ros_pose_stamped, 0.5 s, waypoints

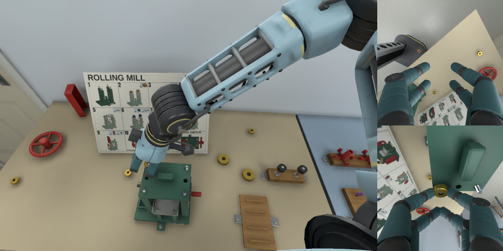R 376 33 1050, 15 40 -90, -94 33 0, 16, tips 19 -15 130, 19 17 130, -19 4 126, -19 -5 126. L 333 400 1130, 0 0 -100, 87 50 0, 35, tips 18 26 131, 19 -25 131, -19 -26 131, -19 26 131. Base. Camera 124 -18 1484, 60 -17 -78, -28 -96 0
right_pose: {position: {x: 0.3761, y: 0.0333, z: 1.0505}, orientation: {x: -0.563, y: 0.797, z: 0.125, w: 0.180}}
right_gripper: {position: 0.0156}
right_thumb: {thumb_x: 0.0187, thumb_y: -0.0145, thumb_z: 0.1297}
right_index: {index_x: 0.0186, index_y: 0.0173, index_z: 0.1301}
right_middle: {middle_x: -0.0186, middle_y: 0.0044, middle_z: 0.1263}
right_ring: {ring_x: -0.0186, ring_y: -0.0047, ring_z: 0.1265}
left_pose: {position: {x: 0.3328, y: 0.4000, z: 1.1299}, orientation: {x: -0.501, y: -0.865, z: 0.001, w: 0.002}}
left_gripper: {position: 0.0350}
left_thumb: {thumb_x: 0.0185, thumb_y: 0.0258, thumb_z: 0.1309}
left_index: {index_x: 0.0186, index_y: -0.0254, index_z: 0.1309}
left_middle: {middle_x: -0.0186, middle_y: -0.0256, middle_z: 0.1312}
left_ring: {ring_x: -0.0186, ring_y: 0.0256, ring_z: 0.1312}
base: {forward: 0.0000, left: 0.0000, turn_left: 0.000}

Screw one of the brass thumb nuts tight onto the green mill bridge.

right_pose: {position: {x: 0.3826, y: 0.0276, z: 1.0516}, orientation: {x: -0.330, y: 0.916, z: 0.076, w: 0.213}}
right_gripper: {position: 0.0234}
right_thumb: {thumb_x: 0.0186, thumb_y: -0.0193, thumb_z: 0.1300}
right_index: {index_x: 0.0186, index_y: 0.0224, index_z: 0.1303}
right_middle: {middle_x: -0.0186, middle_y: 0.0094, middle_z: 0.1268}
right_ring: {ring_x: -0.0186, ring_y: -0.0095, ring_z: 0.1270}
left_pose: {position: {x: 0.3332, y: 0.3996, z: 1.1301}, orientation: {x: -0.501, y: -0.865, z: 0.000, w: 0.002}}
left_gripper: {position: 0.0356}
left_thumb: {thumb_x: 0.0191, thumb_y: 0.0265, thumb_z: 0.1309}
left_index: {index_x: 0.0186, index_y: -0.0257, index_z: 0.1306}
left_middle: {middle_x: -0.0186, middle_y: -0.0265, middle_z: 0.1311}
left_ring: {ring_x: -0.0186, ring_y: 0.0267, ring_z: 0.1309}
